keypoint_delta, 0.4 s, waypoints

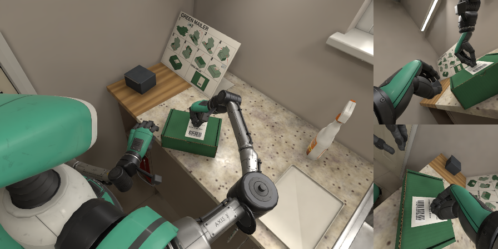R 79 702 608, -1 100 -1, -74 0 67, 0, tips 15 41 124, 21 51 125, 4 49 125, -13 51 122, -27 53 110. L -84 662 519, 23 61 76, -17 79 -59, 18, tips 15 -30 125, 21 -63 126, 4 -64 125, -12 -64 122, -28 -66 110. Base. Camera 1708, 4 76 65, 100 -5 0

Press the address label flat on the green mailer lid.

R496497477499499502499499502t500504499i500497499m500500501r501501500l500500500 L500500500499503496501496502t500500500i500500500m500500500r500500500l500500500 B500500500
